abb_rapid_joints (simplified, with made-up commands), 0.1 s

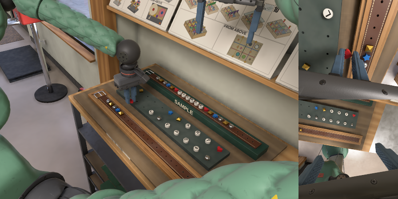R joints 4 133 29 106 142 -101 32, 508 -389 460, 0 0 -100, 0 -100 0, 110. L joints 126 22 -113 116 -63 69 -36, 604 -57 82, 1 0 -100, -88 48 -1, 17. Torso joints 489. Camera -80 -501 683, 71 37 -59, 47 -88 1
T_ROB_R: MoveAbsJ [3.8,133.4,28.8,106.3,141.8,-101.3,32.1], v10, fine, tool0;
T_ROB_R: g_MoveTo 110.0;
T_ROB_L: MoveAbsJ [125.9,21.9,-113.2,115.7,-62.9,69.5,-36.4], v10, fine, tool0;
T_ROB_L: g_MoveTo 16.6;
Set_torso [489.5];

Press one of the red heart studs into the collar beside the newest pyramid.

T_ROB_R: MoveAbsJ [3.8,133.4,28.8,106.4,141.7,-101.2,32.1], v10, fine, tool0;
T_ROB_L: MoveAbsJ [127.3,21.6,-113.0,119.2,-62.0,68.0,-31.0], v200, fine, tool0;
T_ROB_L: g_MoveTo 0.0;
Set_torso [490.3];
